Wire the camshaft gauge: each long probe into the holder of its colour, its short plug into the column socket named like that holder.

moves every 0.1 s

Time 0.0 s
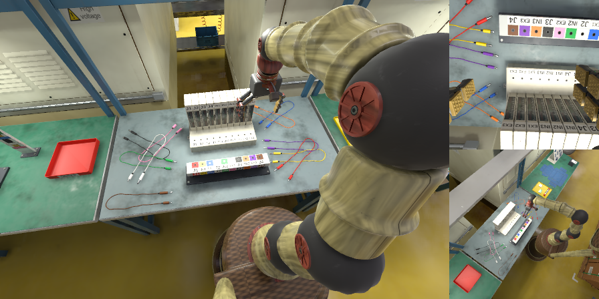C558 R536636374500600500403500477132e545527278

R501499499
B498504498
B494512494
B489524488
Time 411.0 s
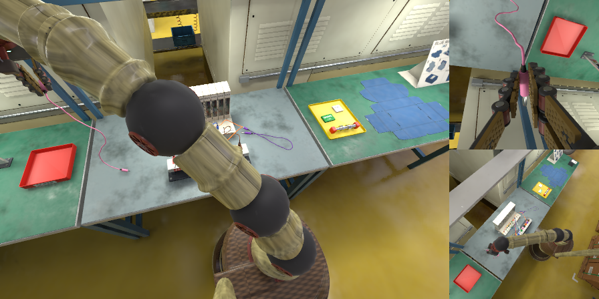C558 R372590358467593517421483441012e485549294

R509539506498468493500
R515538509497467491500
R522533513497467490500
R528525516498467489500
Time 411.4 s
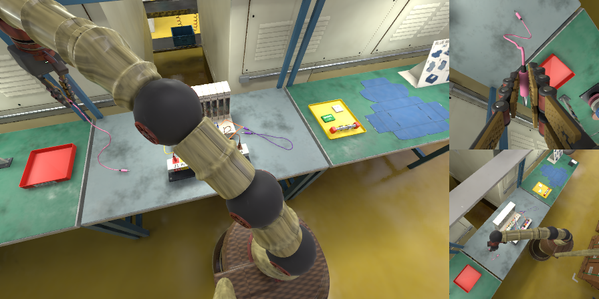C558 R377603361473596501449487415012e482556302

R533518516499468487500
R536515516499468486500
R537515515500468484500
R537516515502468484500
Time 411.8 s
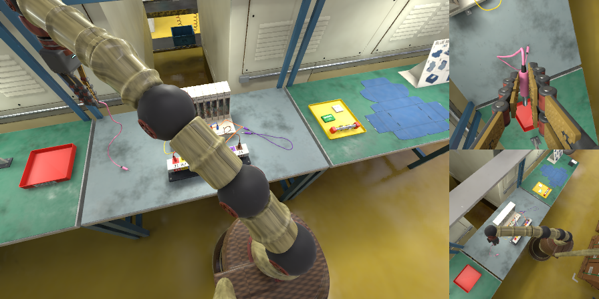C558 R390611368492599492490491401012e477566312

R537518514504469483500
R539518513505470483500
R540519512507470483500
R539518512509470483500
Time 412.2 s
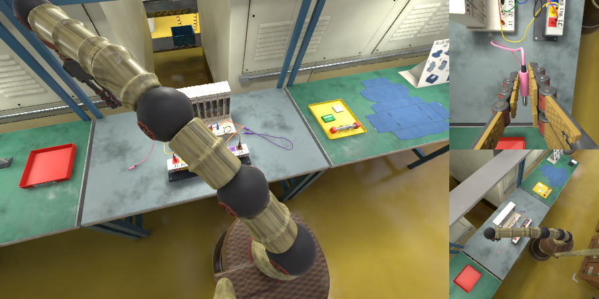C558 R406620375519598502535494407012e476568312

R539518509511470484500
R538520505512470484500
R536522496514470485500
R532524486515470486500
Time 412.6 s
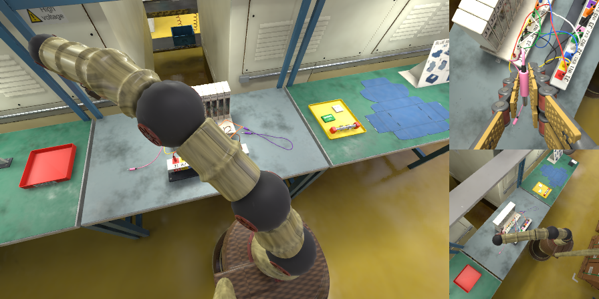C558 R420630377534590528569497428012e484556301

R527524478517471488500
R523523475518471490500
R520522478519471491500
R518523483519472492500
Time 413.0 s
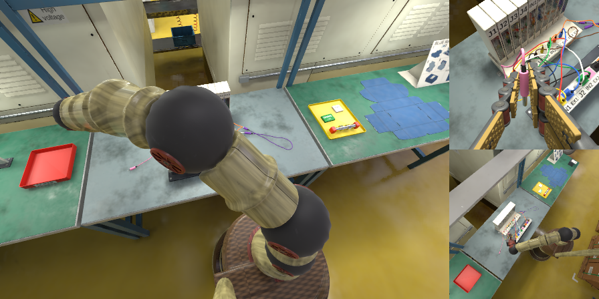C558 R429640369527573562592499461012e495545286

R515523489519472494500
R512524495520472496500
R510522500520472498500
R508522503520473500500
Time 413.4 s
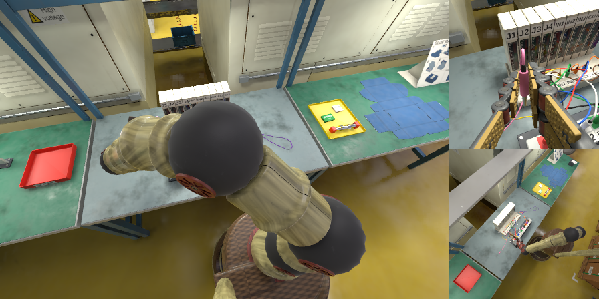C558 R433649368506554584600499493012e502544278

R505520506520473502500
R503519507520473504500
R502517506519474505500
R501515505518476506500
